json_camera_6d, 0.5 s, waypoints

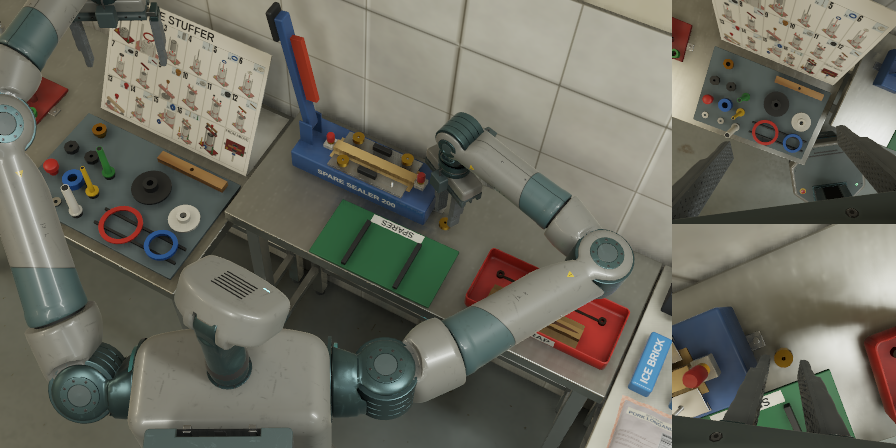R 232 -24 1869, 1 53 85, 50 73 -47, 35. L -396 -313 1690, 1 54 84, 100 -1 -1, 128. Base. Camera 2447, -2 -53 -85
{"right": {"position": [0.232, -0.024, 1.869], "rotation": [0.863, -0.433, 0.259, 0.504, 0.727, -0.466], "gripper": 0.035}, "left": {"position": [-0.396, -0.313, 1.690], "rotation": [-0.005, -0.844, 0.536, 1.000, -0.011, -0.009], "gripper": 0.128}, "base": [0.000, 0.000, 0.000]}

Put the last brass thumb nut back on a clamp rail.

{"right": {"position": [0.232, -0.006, 1.898], "rotation": [0.863, -0.434, 0.259, 0.505, 0.727, -0.466], "gripper": 0.035}, "left": {"position": [-0.396, -0.313, 1.690], "rotation": [-0.005, -0.845, 0.535, 1.000, -0.012, -0.009], "gripper": 0.128}, "base": [0.000, 0.000, 0.000]}
